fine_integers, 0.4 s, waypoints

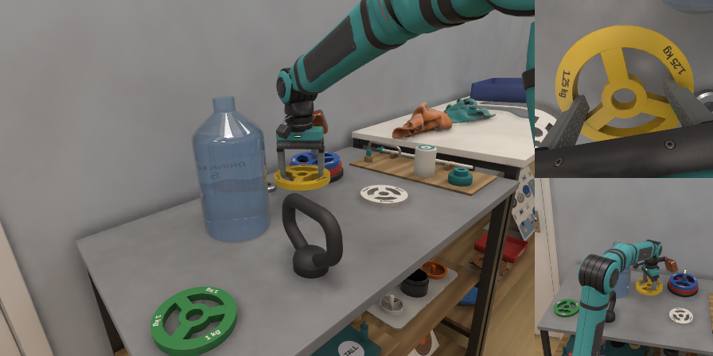R 763 96 92, 0 0 -100, 53 85 0, 88. Base. Camera -13 358 394, 91 -20 -35, -24 -97 -7
76281,9602,9167,-8568,-30198,57,8826,0,0,0

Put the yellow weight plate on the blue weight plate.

84136,5078,17462,-10093,-29749,31,10165,18,1,1
